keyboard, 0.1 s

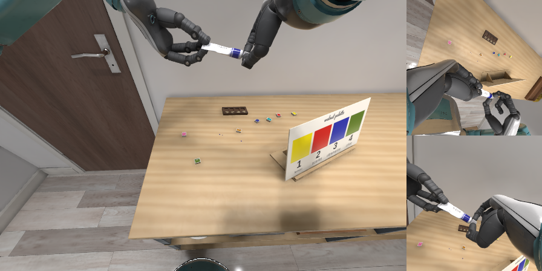R 83 96 294, -29 90 33, 28 -25 93, 1, tips 18 35 106, 19 57 109, 6 45 63. L -1 74 315, 96 14 -25, 9 -98 -20, 0, tips 15 -39 124, 24 -50 126, 7 -53 125. Base. Head 3 47. Camera 1200, 0 73 68, 100 0 0

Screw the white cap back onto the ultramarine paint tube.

R> x1 L> i11 e2 l3 thumb 0 -2 -1
